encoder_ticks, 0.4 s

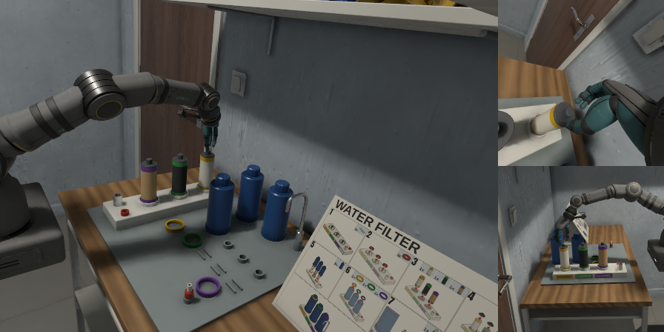R joints 19 54 41 56 -13 46 -35, 663 87 215, 2 0 -100, 77 64 2, 33, tips 12 17 104, 20 62 105, 5 62 105. Torso joints 573. Base. Camera 66 -805 608, 61 69 -39, 78 -62 12
2266,2661,2520,2688,1903,2573,1649,33,12,17,104,20,62,105,5,62,105,573,0,0,2048

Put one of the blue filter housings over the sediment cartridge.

2297,2664,2497,2593,1865,2601,1545,55,12,5,104,20,73,105,5,73,105,573,0,0,2048
